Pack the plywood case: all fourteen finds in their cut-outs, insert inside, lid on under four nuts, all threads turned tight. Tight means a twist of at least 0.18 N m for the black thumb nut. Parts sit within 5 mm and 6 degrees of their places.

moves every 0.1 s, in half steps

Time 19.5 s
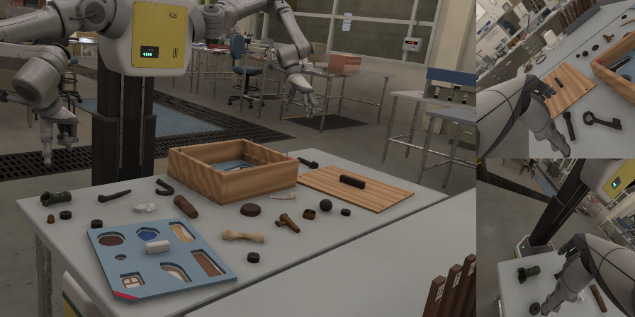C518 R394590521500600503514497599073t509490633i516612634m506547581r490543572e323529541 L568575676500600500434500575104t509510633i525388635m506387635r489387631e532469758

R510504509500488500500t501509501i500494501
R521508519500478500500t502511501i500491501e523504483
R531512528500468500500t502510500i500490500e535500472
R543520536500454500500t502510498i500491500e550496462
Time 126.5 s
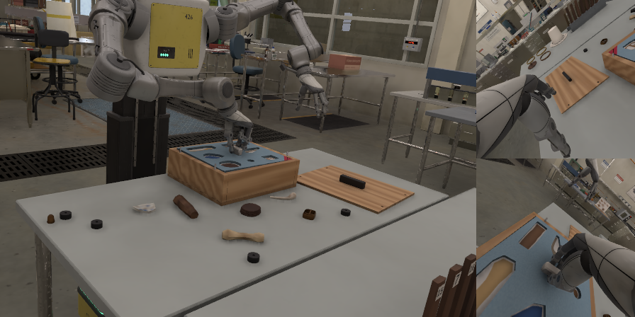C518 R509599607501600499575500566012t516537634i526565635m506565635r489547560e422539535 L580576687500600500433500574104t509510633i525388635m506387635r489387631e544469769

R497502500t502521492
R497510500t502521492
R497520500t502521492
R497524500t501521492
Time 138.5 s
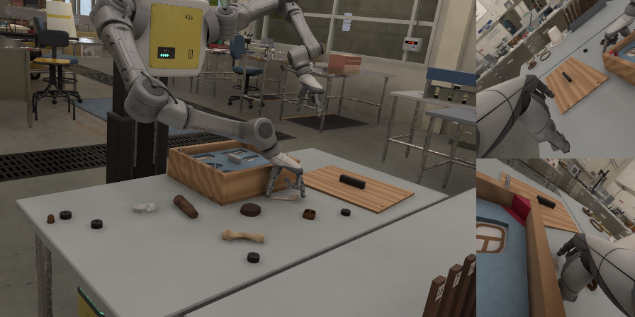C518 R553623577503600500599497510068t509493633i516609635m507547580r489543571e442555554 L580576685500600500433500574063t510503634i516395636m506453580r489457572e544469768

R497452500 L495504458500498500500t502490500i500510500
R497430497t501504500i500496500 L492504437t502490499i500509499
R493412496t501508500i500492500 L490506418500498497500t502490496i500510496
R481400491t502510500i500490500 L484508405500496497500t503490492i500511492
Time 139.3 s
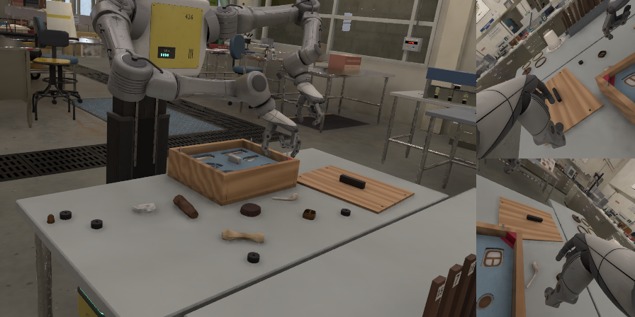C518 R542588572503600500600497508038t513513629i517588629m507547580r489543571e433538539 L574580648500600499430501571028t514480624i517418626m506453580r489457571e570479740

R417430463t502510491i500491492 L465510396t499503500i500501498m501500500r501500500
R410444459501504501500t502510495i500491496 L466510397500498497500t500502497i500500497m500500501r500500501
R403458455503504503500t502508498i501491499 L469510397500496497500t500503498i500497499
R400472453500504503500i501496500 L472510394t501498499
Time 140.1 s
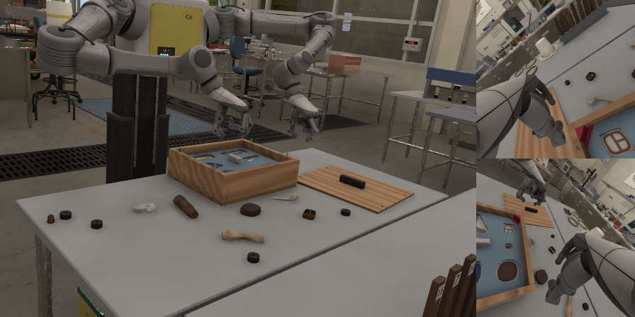C518 R502576553503600499600497502021t515522624i518573623m507547580r489543571e393524527 L563586603501600499427502568023t515477622i517422623m507453580r489456572e581493692

R394500450500504503500 L478516396t500501500e486530387
R396500452501504501500t501507498i500497499m500500499r500500499 L478526405499498499500
R397500453501504501500t501503499i500501500m500501500r500500499 L482540419499498499500
R397498453500506503500i500501500r499500500 L485558436
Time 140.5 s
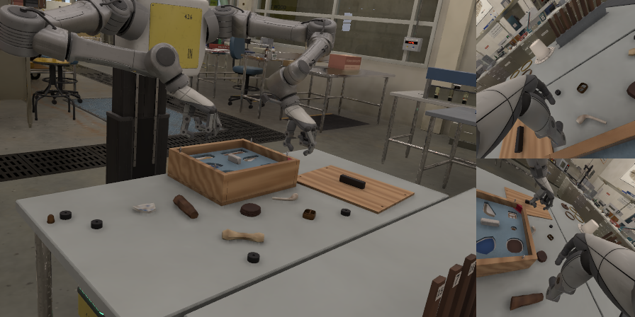C518 R480576542502600500600498499016t516528622i518573623m507547579r489543570e369515529 L558593583502600499425502566024t515478622i517421624m507453580r489457571e577500671

R398498454m500500501r500500501 L491574454
R398498454501504501500 L496586472499498499500
R398498454501504501500 L499594489
R397498453499506501500 L500588500
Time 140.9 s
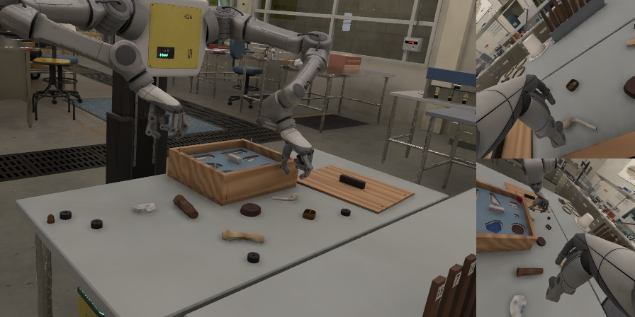C518 R458576532502600500600498496016t516528622i518574623m507547580r489543571e350502537 L557611577502600500425502566024t515478622i517421624m507453580r489457571e573513661

R397498453499506501500 L502574507
R398498454 L502552507
R401498454501504501500 L502534504497500500500
R400498453500506503500 L500518503
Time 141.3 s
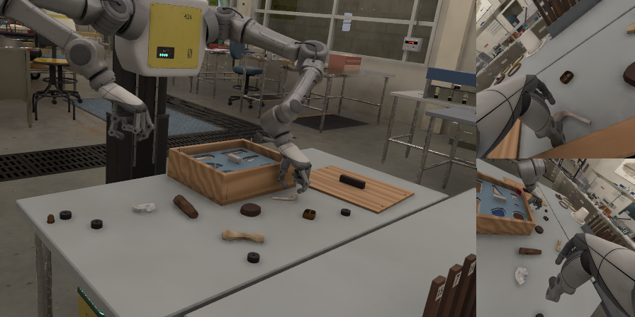C518 R440576523502600500600498493016t516528622i518574623m507547580r489543571e338487546 L557621578502600499425502566024t515478622i517421624m507453580r489457571e571521660

R400498453
R398500454500504503500 L502500504
R398498454501504501500
R401498457501504501500
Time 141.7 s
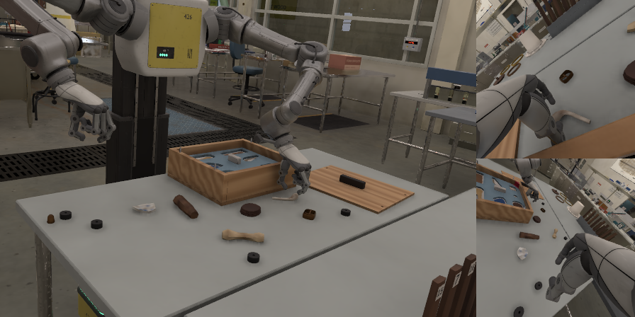C518 R415576511501600500599499489016t516528622i518574623m507547580r489543571e332477554 L557622578502600498425503566024t515478622i517421624m507453580r489457571e571522660

R406496458501504501500
R417498463
R432498471500502503500
R449498479
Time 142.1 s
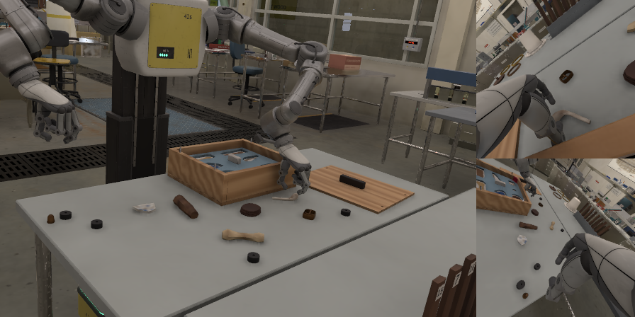C518 R399576503500600500599499486016t516528622i518574623m507547580r489543571e330472558 L557622578502600498425503566024t515478622i517421624m507453580r489457571e571522660

R465498488500502500500
R483498495
hold
hold
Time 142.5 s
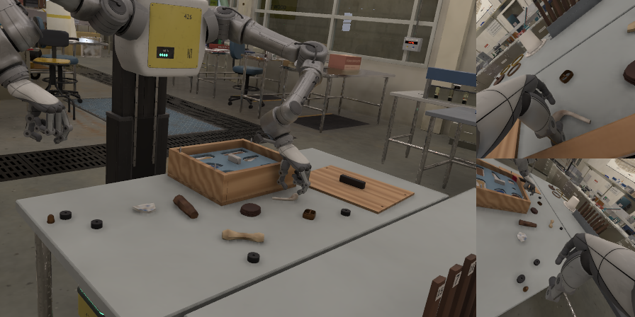C518 R396576501501600500599499486016t516528622i518574623m507547580r489543571e330472558 L557622578502600498425503566024t515478622i517421624m507453580r489457571e571522660

hold
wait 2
R500498506
L500498503
hold
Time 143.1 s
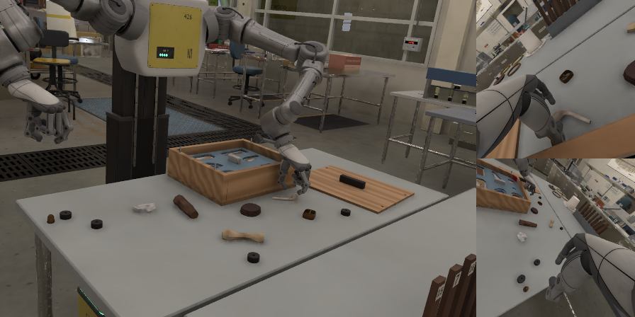C518 R396576501501600500599499486016t516528622i518574623m507547580r489543571e330472558 L557622578502600498425503566024t515478622i517421624m507453580r489457571e571522660

hold
L502498504500504500500
L502498504500508500500
L500504506500514500500
L502512507500518500500
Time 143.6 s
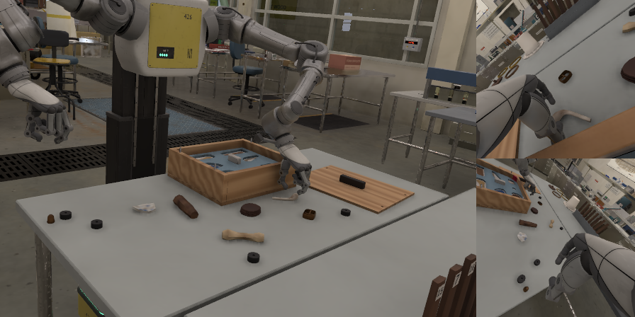C518 R396576501501600500599499486016t516528622i518574623m507547580r489543571e330472558 L557622578502600498429503570024t515478622i517421624m507453580r489457571e571522661

L502524507500516500500
L500534506
L499530504
L500520503
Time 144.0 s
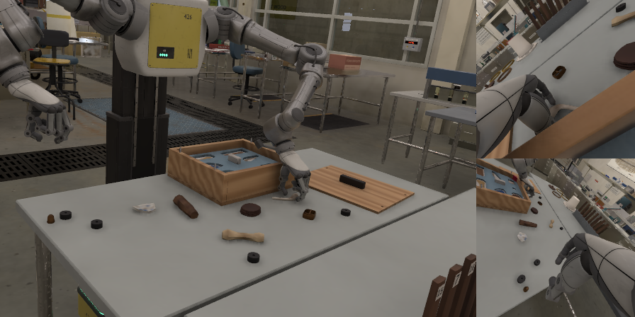C518 R396576501501600500599499486016t516528622i518574623m507547580r489543571e330472558 L558628579502600499434502575024t515478622i517421624m507453580r489457571e571525662

R500496503 L500508503499502499500
Lt501496500i500503500
Lt501495501i500505500
hold
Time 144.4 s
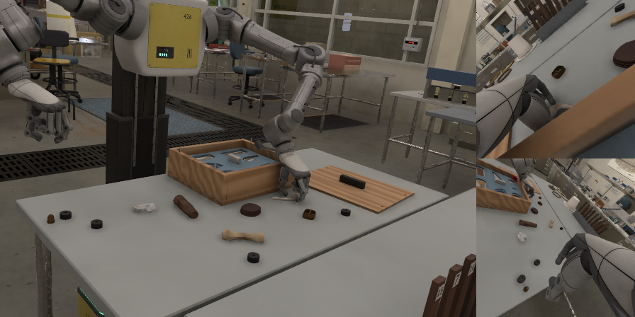C518 R396576502501600500599499486016t516528622i518574623m507547580r489543571e330472558 L558628579502600498434503575022t515476621i517423623m507453580r489457571e570525662

Lt500496501i500504500
Lt500496501i500504501
Li500504501
Lt500496501i500504501
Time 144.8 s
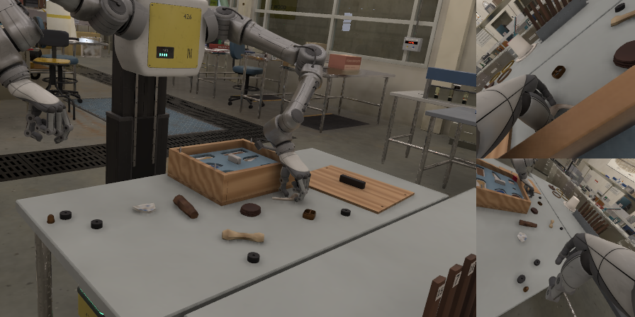C518 R396576502501600500599499486016t516528622i518574623m507547580r489543571e330472558 L558628579502600498434503575016t516472622i518427623m507453580r489457571e571525662

Lt501496500i501505500
Lt500500501i500501500
Lt500497500i501504499m500500499r500500499
Lt500494498i501508497m500500497r500500497
Lt500491498i501510496m500500496r500500497
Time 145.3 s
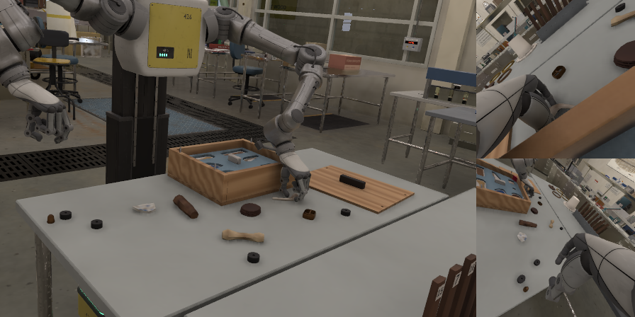C518 R396576501501600500599499486016t516528622i518574623m507547580r489543571e330472558 L558628579502600498434503575013t516470621i518429623m507453579r489457570e570525662

Lt500492498i501509497r500500497
Lt500492499m500500497r500500497
Lt500492499m500500497r500500497
hold
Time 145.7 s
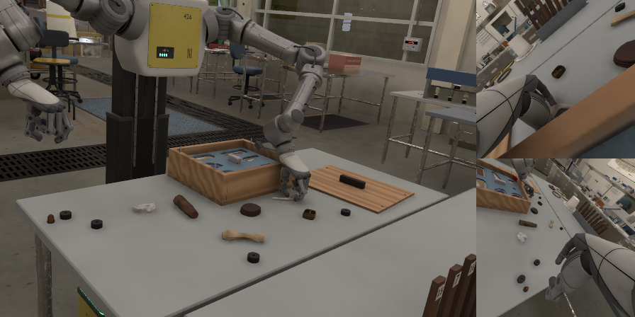C518 R396576501501600500599499486016t516528622i518574623m507547580r489543571e330472558 L558629579502600498434503575012t516470621i518430622m507453575r489456567e570525662

Lt500492499m500500497r500499497
L499500501
L499490501t500492499m500500497r500499497
L499474501
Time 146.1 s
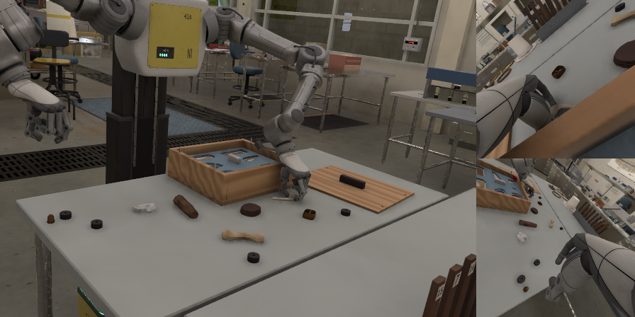C518 R396576501501600500599499486016t516528622i518574623m507547580r489543571e330472558 L558628579502600498434503575012t516470622i518430623m507453571r489455563e571525662

L499456501t500491498i501509497m500499497r500499498
L499440504
L499422504
L497412506499504501500t500491498m500499499r500499499
